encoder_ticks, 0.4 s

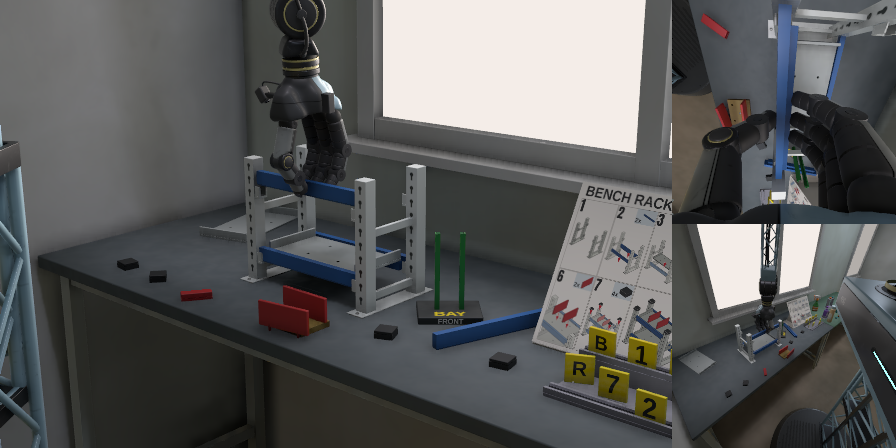R joints 44 61 -2 111 25 5 -36, 466 -417 198, 4 -4 -100, 83 -56 6, 14, tips 0 -20 175, 30 17 178, 0 17 178, -30 17 178. Torso joints 783. Camera -1200 -755 604, 95 17 -27, 17 -99 -1
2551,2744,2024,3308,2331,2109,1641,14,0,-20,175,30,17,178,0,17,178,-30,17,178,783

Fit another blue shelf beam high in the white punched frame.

2556,2766,2030,3296,2329,2097,1641,0,0,3,165,30,2,172,0,3,173,-30,2,172,783
